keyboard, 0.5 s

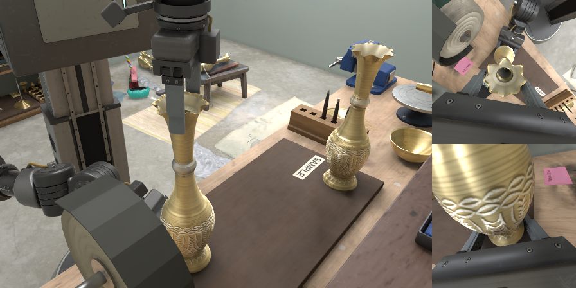R -40 561 483, 83 45 -33, -37 0 -93, 76. L -38 268 483, 0 100 0, 20 0 98, 75. Camera 596, 1 56 83, 100 -2 0

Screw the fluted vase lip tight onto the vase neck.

R> z19 L> z17
